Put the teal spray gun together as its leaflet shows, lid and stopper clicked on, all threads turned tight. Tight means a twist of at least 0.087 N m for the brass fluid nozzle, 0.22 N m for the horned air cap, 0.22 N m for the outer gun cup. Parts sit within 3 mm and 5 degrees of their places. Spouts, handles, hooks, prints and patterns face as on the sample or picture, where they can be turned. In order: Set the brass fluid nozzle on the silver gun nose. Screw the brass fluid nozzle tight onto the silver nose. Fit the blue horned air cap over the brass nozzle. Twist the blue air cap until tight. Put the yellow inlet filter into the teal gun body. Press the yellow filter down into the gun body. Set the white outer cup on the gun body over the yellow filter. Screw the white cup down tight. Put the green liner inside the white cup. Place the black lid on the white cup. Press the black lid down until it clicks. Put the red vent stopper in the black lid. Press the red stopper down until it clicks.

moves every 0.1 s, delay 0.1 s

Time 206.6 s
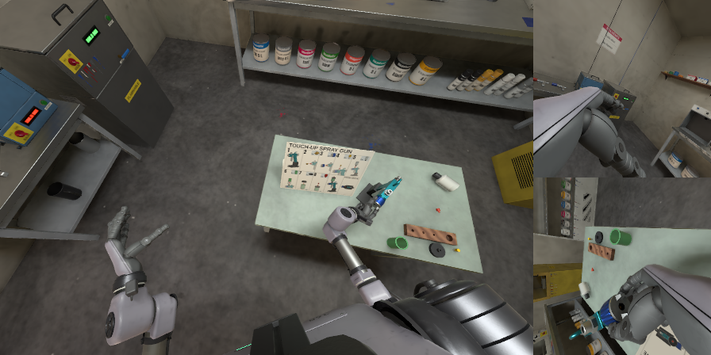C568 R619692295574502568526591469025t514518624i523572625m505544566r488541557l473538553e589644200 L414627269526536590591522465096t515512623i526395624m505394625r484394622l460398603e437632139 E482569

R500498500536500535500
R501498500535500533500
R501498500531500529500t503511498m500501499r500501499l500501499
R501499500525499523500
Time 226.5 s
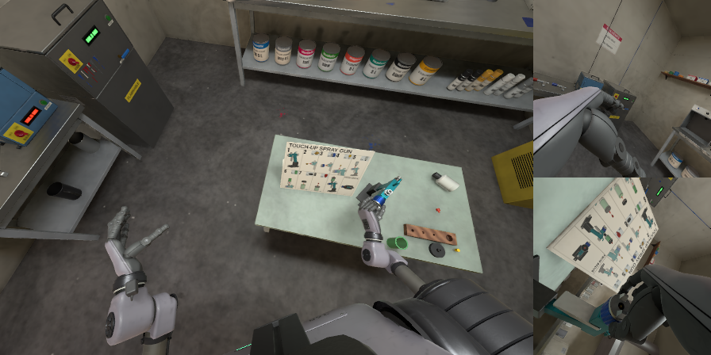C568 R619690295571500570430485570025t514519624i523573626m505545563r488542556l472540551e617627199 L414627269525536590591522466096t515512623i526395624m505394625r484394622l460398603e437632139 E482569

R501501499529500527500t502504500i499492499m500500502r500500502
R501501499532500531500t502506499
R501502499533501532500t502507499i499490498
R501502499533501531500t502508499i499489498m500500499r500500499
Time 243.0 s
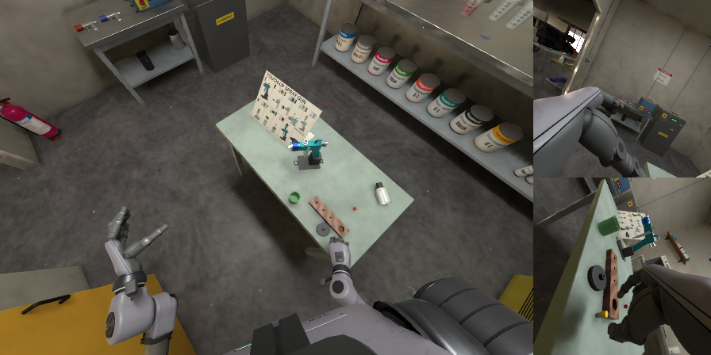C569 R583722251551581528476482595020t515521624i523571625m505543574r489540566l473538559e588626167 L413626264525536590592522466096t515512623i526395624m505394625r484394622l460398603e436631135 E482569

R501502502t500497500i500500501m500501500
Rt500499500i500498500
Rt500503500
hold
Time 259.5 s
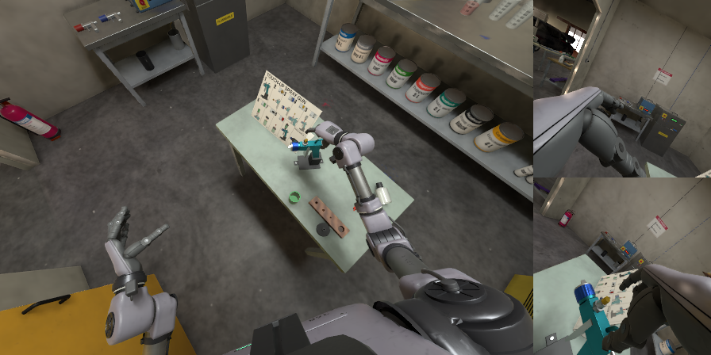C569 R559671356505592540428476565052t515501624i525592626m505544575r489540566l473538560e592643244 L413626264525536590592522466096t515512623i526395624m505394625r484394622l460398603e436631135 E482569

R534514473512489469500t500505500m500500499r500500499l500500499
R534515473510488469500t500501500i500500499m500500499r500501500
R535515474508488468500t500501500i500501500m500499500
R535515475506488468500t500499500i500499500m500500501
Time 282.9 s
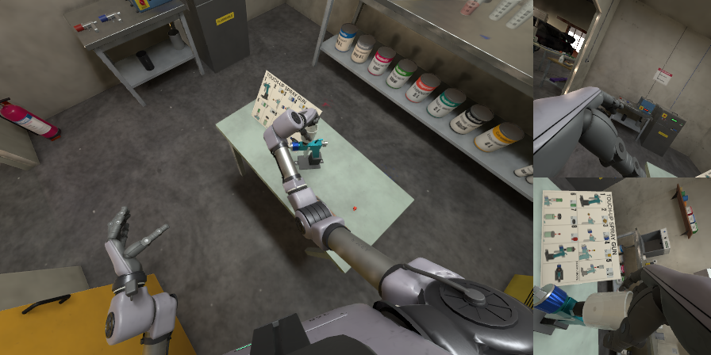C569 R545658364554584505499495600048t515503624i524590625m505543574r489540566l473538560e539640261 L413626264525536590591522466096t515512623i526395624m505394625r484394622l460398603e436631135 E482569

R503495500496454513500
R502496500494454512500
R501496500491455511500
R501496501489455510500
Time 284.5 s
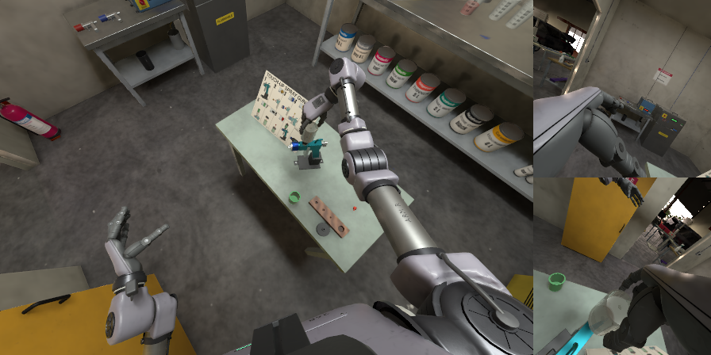C569 R544655365498600499406498465048t515503624i524590625m505543574r489540566l473538560e563608298 L413626265525536590592522466096t515512623i526395624m505394625r484394622l460398603e436631135 E482569

hold
Rt500502500i500496500
Rt500504500i500494500
Rt500504500i500494500
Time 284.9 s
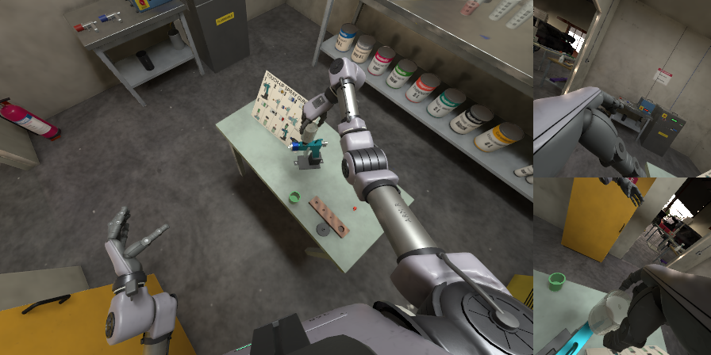C569 R544655365499600499406498465045t515505624i524586625m505543574r489540566l473538560e563608298 L413626264525536590592522466096t515512623i526395624m505394625r484394622l460398603e436631135 E482569

Rt500504500i500494500
Rt500504500i500494500
R500500500500503500500i500499500
R501500500500512500500t500503500
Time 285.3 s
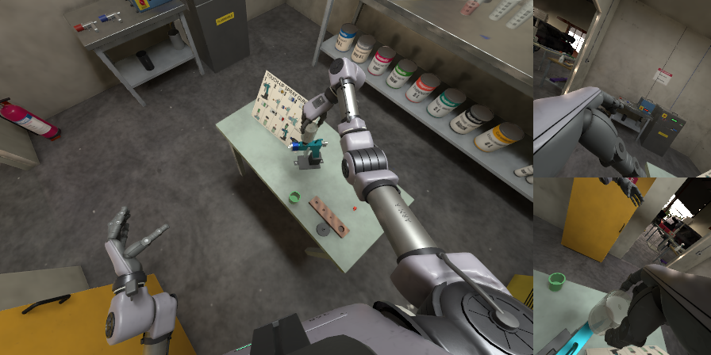C569 R544655365499600499406498467038t515509624i524582625m505543574r489540566l473538560e563609297 L413626264525536590592522466096t515512623i526395624m505394625r484394622l460398603e436631135 E482569

R502500500500524500500t500499500i500498500
R502501500500537500500t500503500i499493500m500500499r500500499l500500499
R502501500500546500500t500507500i499488500m500500497r500500497l500500497
R502501499501550501500t500508500i499489499m500500497
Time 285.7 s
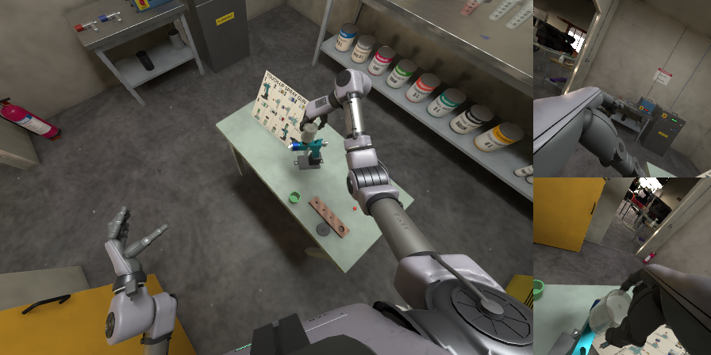C569 R545656365499600500401499517036t515510624i524581626m505543573r489540565l473538558e572623286 L413626264525536590592522466096t515512623i526395624m505394625r484394622l460398603e436631135 E482569

R502501499501552501500t501509500i499488499m500500497r500500497l500500498
R502501499500552500500m500500497r500500497l500500498
R502501499500552500500m500500497l500500498
R502501499501553500500m500500497r500500497l500500498
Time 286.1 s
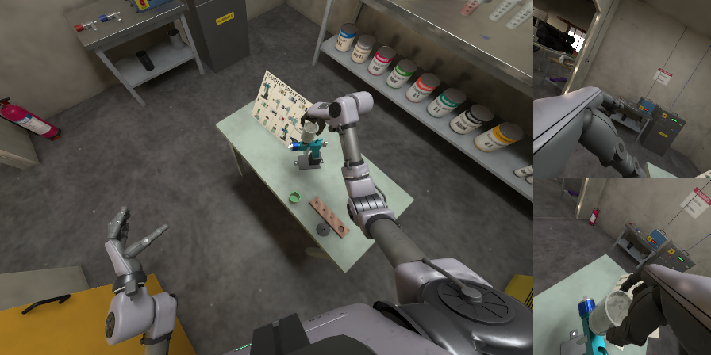C569 R545656365498600501443498582036t514511625i524580626m505543569r489540561l473538555e571637271 L413626264525536590592522466096t515512623i526395624m505394625r484394622l460398603e436631135 E482569

R501501498500551499500t502509499m500500497l500501498
R501501498500552499500m500500497r500501497l500501498
R500501498500552499500
R500501498500552499500m500501498r500501498l500501498
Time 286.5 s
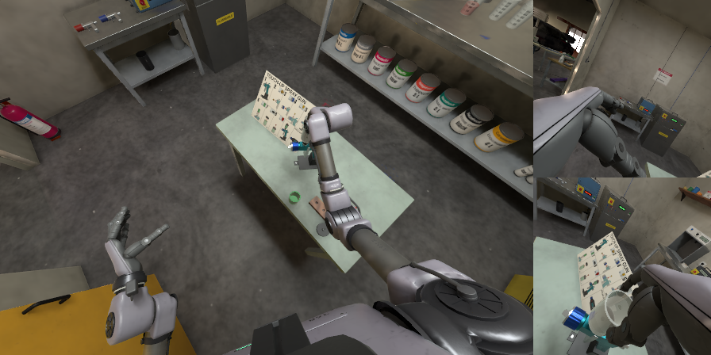C569 R546656364499600502516498599036t515511624i524580626m505543565r488541558l473539553e553640265 L413626264525536590592522466096t515512623i526395624m505394625r484394622l460398603e437631135 E482569

R499501498499552499500
R498501498499552499500
R498501498499552498500m500501499r500501499l500501499
R498501498499552499500
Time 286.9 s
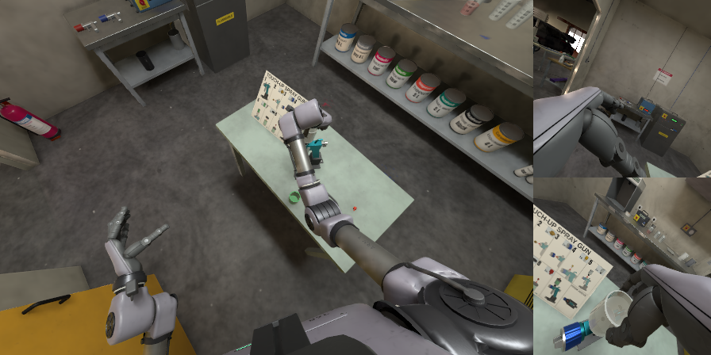C569 R546656363500600502582498557037t515510624i523580626m505545564r488542556l472540551e539633271 L413626264525536590592522466096t515512623i526395624m505394625r484394622l460398603e437631135 E482569

R497500499499549499500
R498500499499541499500
R498500499499530500500
R499500500500517500500
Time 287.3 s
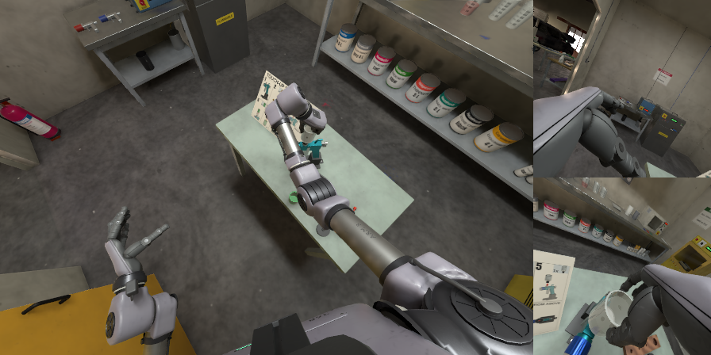C569 R545656363502600501600498500037t515511624i523580626m505545563r488542556l472540551e534621283 L413626264525536590592522466096t515512623i526395624m505394625r484394622l460398603e437631135 E482569

hold
hold
R500500500
Rt501507500i499492499r500501500
Rt501502500i500497500r500501500
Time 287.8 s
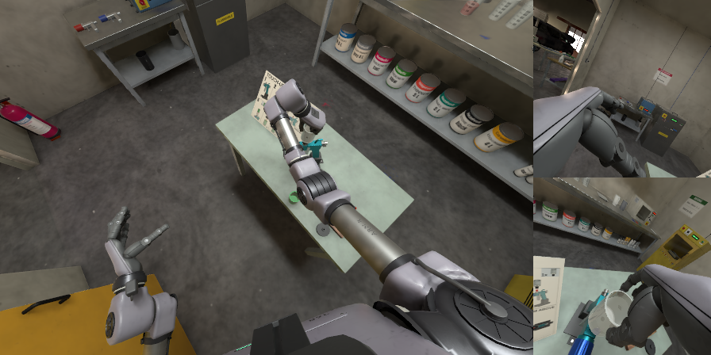C569 R545656363502600501600498496038t515510624i524581626m505545563r488543556l472540551e533620284 L413626264525536590592522466096t515512623i526395624m505394625r484394622l460398603e436631135 E482569

Rt500499500i500501500r500499500
R499500500500501500500r500499500
Rt500499500i500501500
R500500500t500499500
R500500500500498500500t500497500i500502500
R501500500500488500500t500494500i501508500m500499503r500499503l500499502
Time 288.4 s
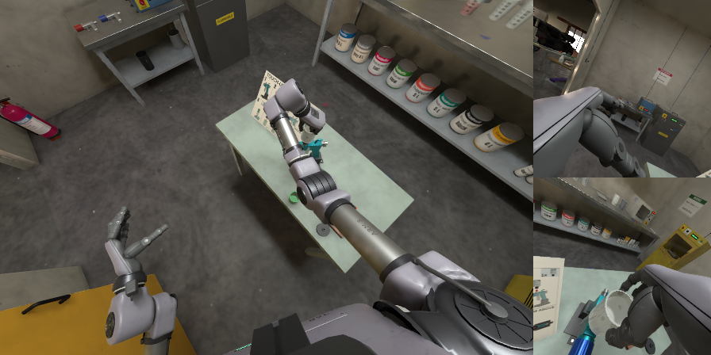C569 R545656363502600501600498495040t514509624i524583626m505545563r488542556l472540551e533620284 L413626264525536590592522466096t515512623i526395624m505394625r484394622l460398603e436631135 E482569

R501501500500476500500m500499506r500499505l500499504
R501501499499463500500i500504500m500500506r500499505l500499504
R501500500500453500500m500500506r500499506l500499505
R502500501500450500500m500499505r500499505l500499504
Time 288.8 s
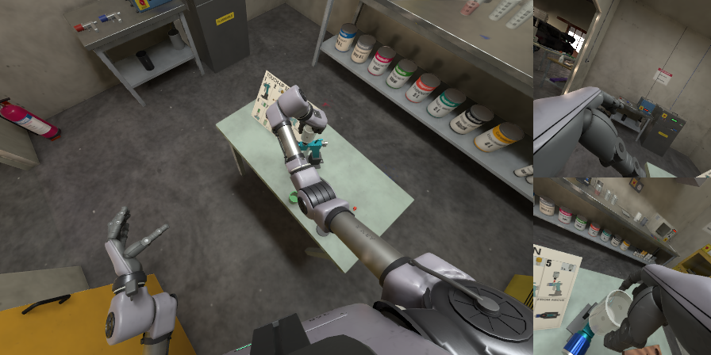C569 R545656363501600501589498546049t514503624i524590626m505544570r489540562l473539556e537631274 L413626264525536590592522466096t515512623i526395624m505394625r484394622l460398603e436631135 E482569

R503501501500449500500m500499504l500499504
R502500502501450500500r500500502
R501500502501449500500
R500500502500449500500
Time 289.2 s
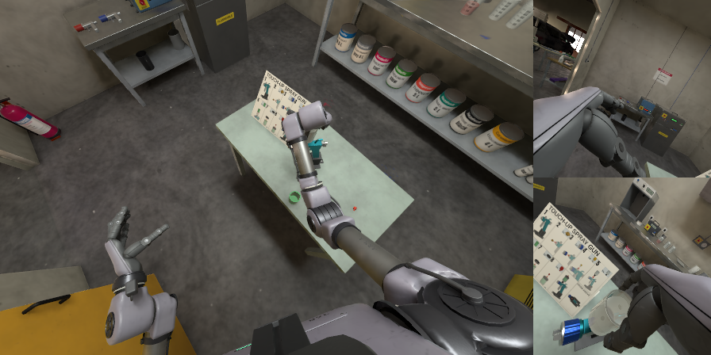C569 R546656363501600502540498592048t514503624i524589626m505543574r489540566l473538559e549640265 L413626264525536590592522466096t515512623i526395624m505394625r484394622l460398603e436631135 E482569

R500500502500449501500
R500500502499447501500
R500500502499447501500
R499500502500449501500
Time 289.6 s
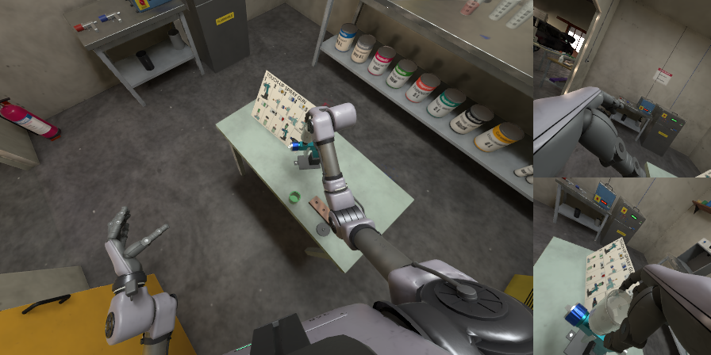C569 R546656364500600502464499593048t514503624i524589626m505543574r489540566l473538560e568638269 L413626264525536590592521466096t515512623i526395624m505394625r484394622l460398603e436631135 E482569

R499500501499448501500
R499500501499449501500
R499499502499449501500
R499499501499449501500
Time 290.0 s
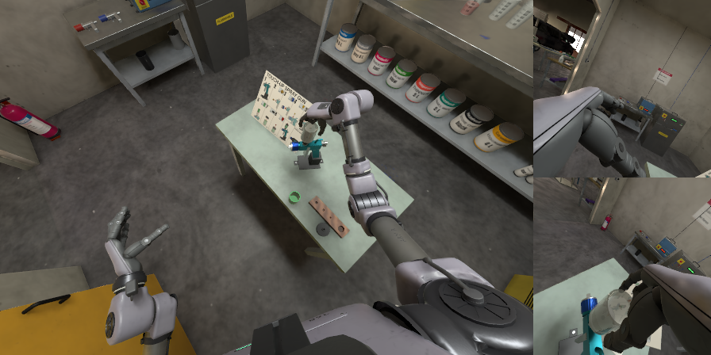C569 R545656365499600502409499541048t514503624i524589626m505543574r489540566l473538560e574627282 L413626264525536590592522466096t515512623i526395624m505394625r484394622l460398603e436631135 E482569

R498499500499450501500
R498499499499458500500
R498498499499470500500
R499499499500482500500
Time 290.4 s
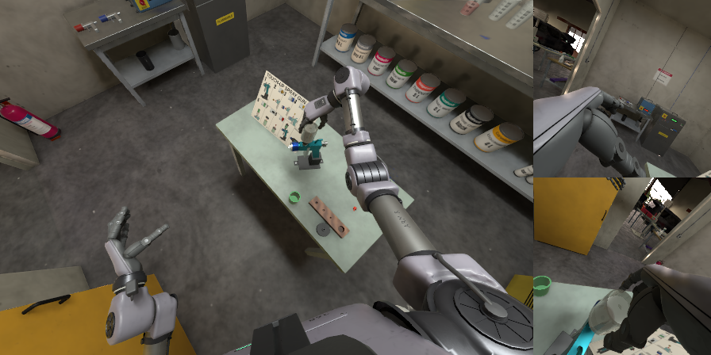C569 R544656365498600500403498475048t514503624i524589626m505543574r489540566l473538560e565611296 L413626264525536590592522466096t515512623i526395624m505394625r484394622l460398603e437631135 E482569

hold
hold
hold
hold
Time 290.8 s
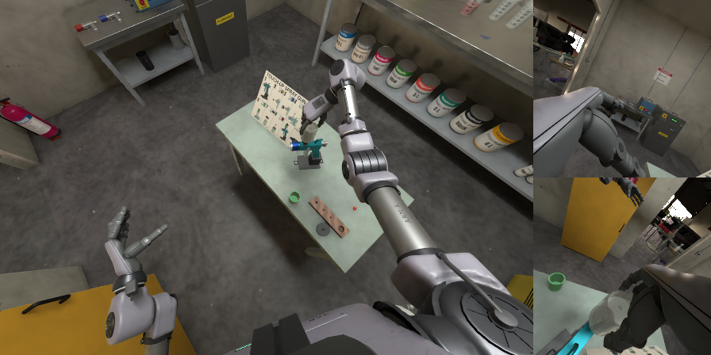C569 R544656365498600500406498465048t514503624i524589626m505543574r489540566l473538560e564609297 L413626264525536590592522466096t515512623i526395624m505394625r484394622l460398603e436631135 E482569

hold
hold
R500501501
hold
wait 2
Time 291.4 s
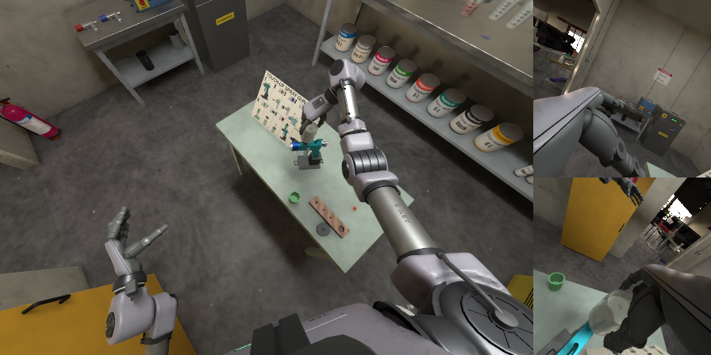C569 R544656365498600500406498465048t514503624i524589626m505543574r489540566l473538560e563609297 L413626264525536590592522466096t515512623i526395624m505394625r484394622l460398603e436631135 E482569

Rt501502500
Rt501505500i500497500
hold
Rt500505500i500497500
Rt500504500i500496500
R501500500500502500500t500504500
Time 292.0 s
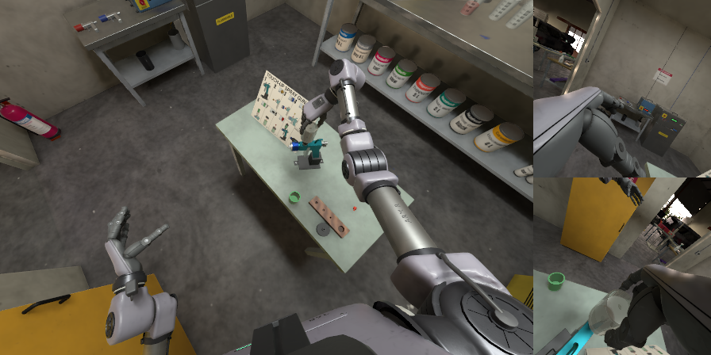C569 R544656365498600500406498465041t515508624i524586626m505543574r489540566l473538560e563609297 L413626264525536590592522466096t515512623i526395624m505394625r484394622l460398603e436631135 E482569

R501500500500512500500t500503500i500496500
R501500500500524500500t500503500i500496500
R502501500500537500500t500498500i500501500
R502501500500546500500t501503500i500497500l500500499
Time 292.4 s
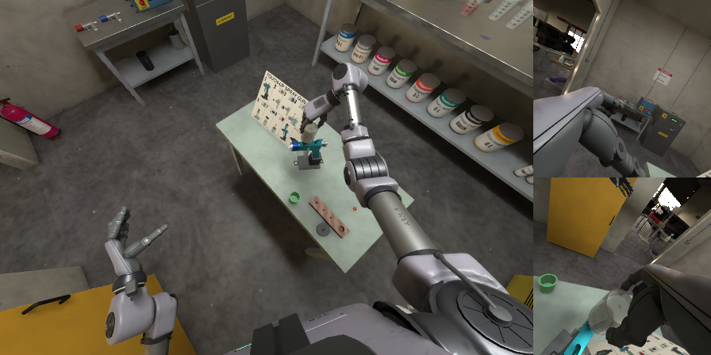C569 R545656365499600500400499499038t515511624i524583626m505543574r489540566l473538560e570619290 L413626264525536590592522466096t515512623i526395624m505394625r484394622l460398603e436631135 E482569

R501501499500551500500t501508500i500492499m500500497r500500497l500500497
R501500499500552501500t500509500i499490499
R501500499501552501500t501510499i499490499m500500497r500500497l500500498
R501500499501551500500i499490499m500500497r500500497l500500498
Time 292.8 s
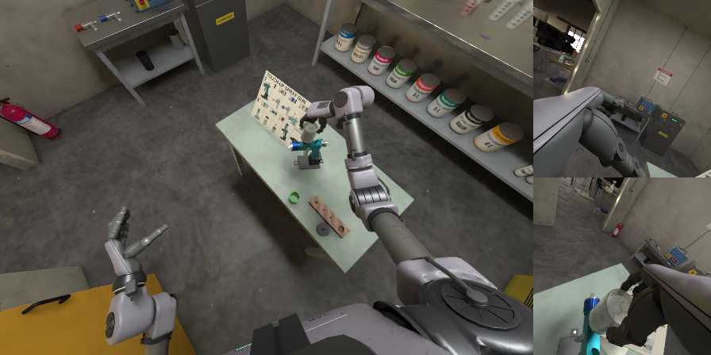C569 R545656365499600501427499569035t514512624i524582626m505544571r489540563l473538557e574634274 L413626264525536590592522466096t515512623i526395624m505394625r484394622l460398603e436631135 E482569

R501500499500553500500t502510499m500500497l500500498
R501500499500553500500m500500497r500500497l500500498
R500500499500551499500m500500497r500501497l500501498
R499500499500552499500
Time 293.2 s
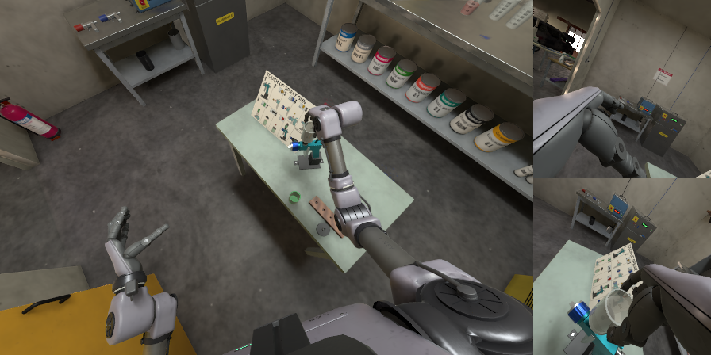C569 R546656364499600501488498599035t514512624i524582626m505544568r489540560l473538554e558641266 L413626264525536590592522466096t515512623i526395624m505394625r484394622l460398603e437631135 E482569

R499500499500552498500m500500497r500501498l500501498
R499500499500552498500
R499500499500552499500m500501498r500501498l500501498
R498500500499553499500
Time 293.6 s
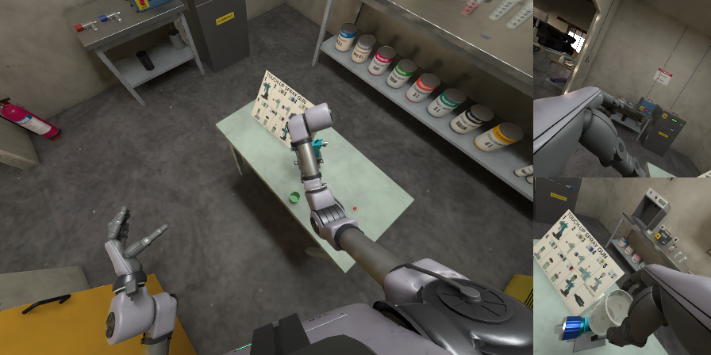C569 R546656363500600502562498579036t514511624i524581626m505544564r488541557l472539552e541636269 L413626264525536590592522466096t515512623i526395624m505394625r484394622l460398603e437631135 E482569

R498500500499551499500
R498500500499550499500
R499500500499541499500
R499499500499531499500
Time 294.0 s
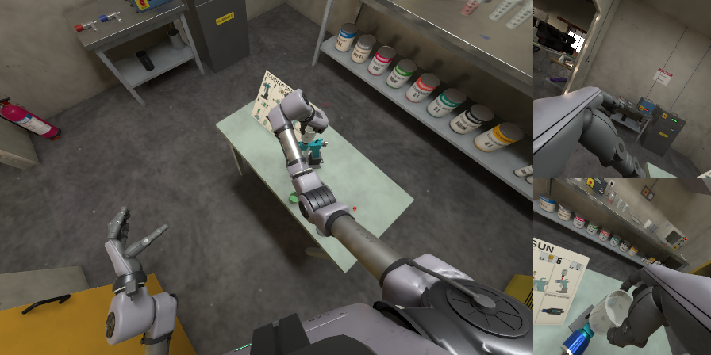C569 R545656363501600501600499510036t513511624i524581626m505545564r488542556l472540551e534623281 L413626264525536590592522466096t515512623i526395624m505394625r484394622l460398603e437631135 E482569

R500499500499517499500t504511499m500501499r500501500
hold
R500499500
hold
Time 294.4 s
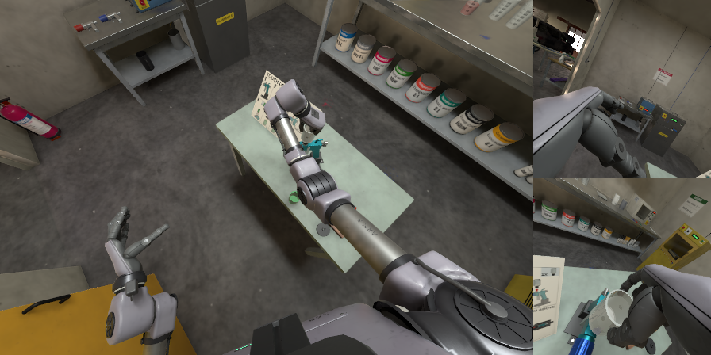C569 R545656363502600500600498495037t514511624i524581626m505546563r488543556l472540551e534619284 L413626264525536590592522466096t515512623i526395624m505394625r484394622l460398603e436631135 E482569

Rt503508500i499494500
Rt501503500i500498500
Rt500499500i500500499
Ri500501500
R500500501500501500500t500499500
Rt500499500i500501500
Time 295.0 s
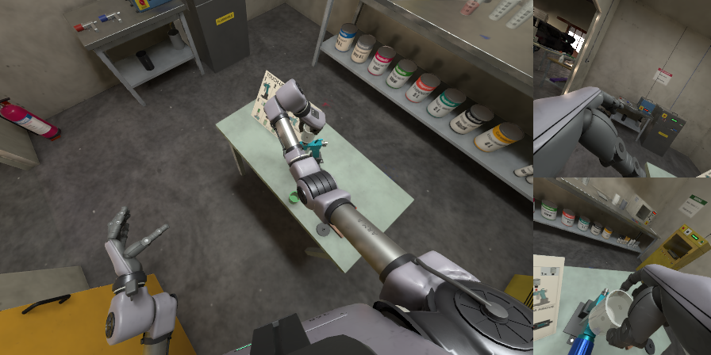C569 R545656363502600500600498495039t513509624i524582625m505546563r488543556l472540551e534619285 L413626264525536590592522466096t515512623i526395624m505394625r484394622l460398603e436631135 E482569

R500500500500498500500t500497500i500503500
R501500500500488500500t501494500i501506500m500499503r500499503l500499502
R501501500499476500500i500506500m500499506r500499505l500499504
R501501500500463500500r500499505l500499504
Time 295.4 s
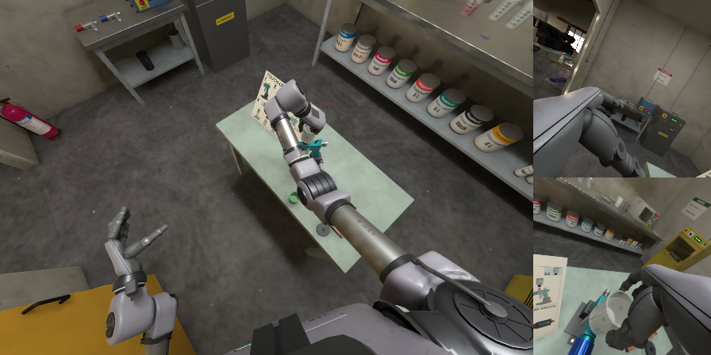C569 R545656363502600500600498507045t514505624i524587626m505545564r488542558l472539552e534623281 L413626264525536590592522466096t515512623i526395624m505394625r484394622l460398603e436631135 E482569

R501500500500453500500t501499500m500500506r500499505l500499505
R502500500500450500500m500499505r500499504l500499504
R502499501500449500500m500499505r500499504l500499503
R501500501500448500500
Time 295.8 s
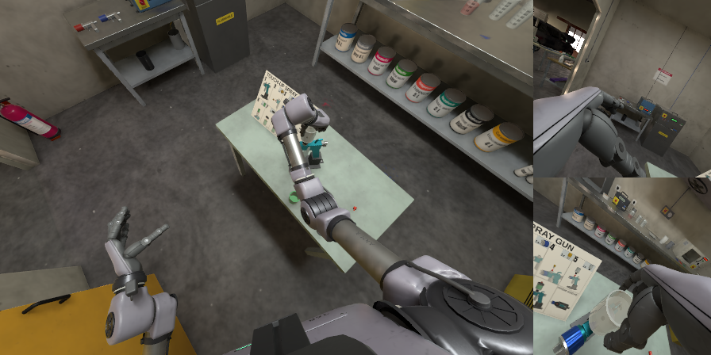C569 R546656363502600501565498576048t515503624i524589626m505543573r489541565l473538558e541636269 L413626264525536590592522466096t515512623i526395624m505394625r484394622l460398603e436631135 E482569

R501500501500448500500l500500501
R501500502500448501500
R500500502500448501500
R499500502500448501500
